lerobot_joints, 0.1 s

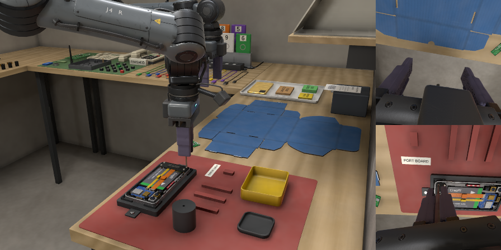R joints 35 19 -61 72 -74 -49 -71, 422 -102 72, 0 0 -100, 23 -97 0, 12. L joints -17 -1 2 115 1 -97 -3, 330 260 140, 0 0 -100, 0 -100 0, 94. Torso joints 707. Base. Camera 765 -754 426, -42 83 -37, 89 45 -2
{"right_j1.pos": 35.5, "right_j2.pos": 18.6, "right_j3.pos": -60.7, "right_j4.pos": 71.9, "right_j5.pos": -73.7, "right_j6.pos": -48.6, "right_j7.pos": -71.5, "right_grip.pos": 13, "left_j1.pos": -17.4, "left_j2.pos": -0.7, "left_j3.pos": 2.4, "left_j4.pos": 114.5, "left_j5.pos": 0.7, "left_j6.pos": -97.1, "left_j7.pos": -3.2, "left_grip.pos": 100, "t1.pos": 707.2, "forward.pos": 0.0, "left.pos": 0.0, "turn_left.pos": 0.0}

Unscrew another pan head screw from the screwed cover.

{"right_j1.pos": 35.0, "right_j2.pos": 18.4, "right_j3.pos": -59.4, "right_j4.pos": 72.1, "right_j5.pos": -74.7, "right_j6.pos": -49.5, "right_j7.pos": -66.9, "right_grip.pos": 0, "left_j1.pos": -17.4, "left_j2.pos": -0.7, "left_j3.pos": 2.4, "left_j4.pos": 114.5, "left_j5.pos": 0.7, "left_j6.pos": -97.1, "left_j7.pos": -3.2, "left_grip.pos": 100, "t1.pos": 707.1, "forward.pos": 0.0, "left.pos": 0.0, "turn_left.pos": 0.0}
